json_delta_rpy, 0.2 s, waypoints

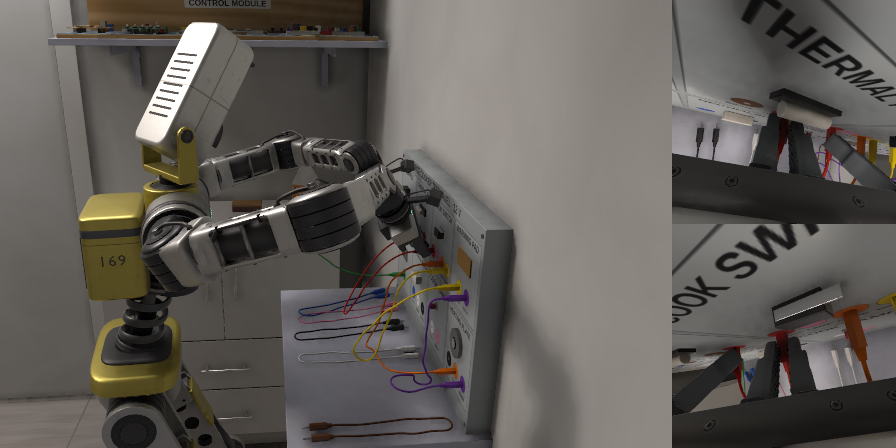R 530 -101 245, 60 28 -75, -11 -90 -42, 11. L 546 -20 245, 52 -43 -74, -12 -90 43, 11. Base. Camera 90 -1164 685, 22 92 -32, 97 -23 1

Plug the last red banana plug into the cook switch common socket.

{"right": {"position": {"x": 0.4, "y": -1.3, "z": 0.0}, "rotation": {"roll": -0.2, "pitch": -0.7, "yaw": -0.6}, "grip": 0.00}, "left": {"position": {"x": -0.8, "y": 1.9, "z": -0.9}, "rotation": {"roll": 0.1, "pitch": -0.1, "yaw": 0.4}, "grip": 0.00}, "base": {"forward": 0.1, "left": 0.0, "turn_left": 0.0}}
